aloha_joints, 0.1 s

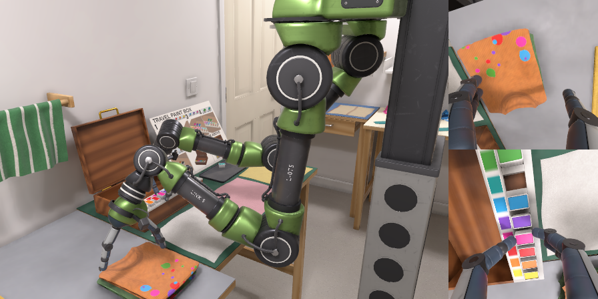R joints -34 31 77 -24 -76 -143, 621 87 90, 0 0 -100, -100 8 0, 34, tips 0 -19 145, 12 22 146, -12 42 147. L joints 20 -1 127 -29 -97 -141, 417 400 117, 0 0 -100, 34 94 0, 126, tips 0 75 145, 12 -74 147, -12 -74 147. Torso joints 603. Base. Camera -167 873 640, 52 -78 -34, -84 -54 -2
[0.349, -0.017, 2.221, -0.514, -1.690, -2.469, 1.00, 0.000, 0.075, 0.145, 0.012, -0.074, 0.147, -0.012, -0.074, 0.147, -0.587, 0.541, 1.350, -0.420, -1.329, -2.491, 0.27, 0.000, -0.019, 0.145, 0.012, 0.022, 0.146, -0.012, 0.042, 0.147, 0.603, 0.000, 0.000, 0.000]

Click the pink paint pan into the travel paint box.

[0.349, -0.017, 2.221, -0.515, -1.690, -2.468, 1.00, 0.000, 0.075, 0.145, 0.012, -0.074, 0.147, -0.012, -0.074, 0.147, -0.588, 0.539, 1.345, -0.421, -1.322, -2.488, 0.15, 0.000, -0.012, 0.143, 0.012, 0.012, 0.143, -0.012, 0.042, 0.147, 0.603, 0.000, 0.000, 0.000]
